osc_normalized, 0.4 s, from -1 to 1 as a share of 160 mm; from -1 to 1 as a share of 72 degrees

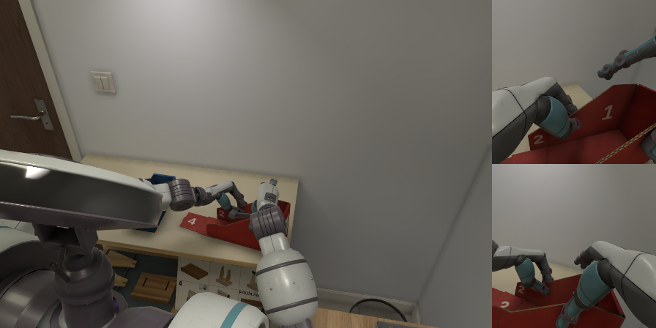R 738 -25 980, 39 31 -87, 91 -1 41, 119, tips 22 -13 152, 30 129 154, 6 129 155. L 779 52 899, 10 -64 -76, -99 1 -14, 0, tips 24 -48 152, 30 -65 155, 7 -64 153. Base. Camera -171 -314 1913, 74 27 -62, 34 -94 0

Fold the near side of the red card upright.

[0.001, -0.004, -0.002, -0.001, 0.008, 0.000, -0.95, -0.005, 0.020, 0.003, 0.000, -0.020, 0.004, 0.000, -0.012, 0.000, 0.000, 0.000, 0.000, 0.000, 0.000, 0.000, 1.00, 0.000, 0.000, 0.000, 0.000, 0.000, 0.000, 0.000, 0.000, 0.000, 0.000, 0.000, 0.000]
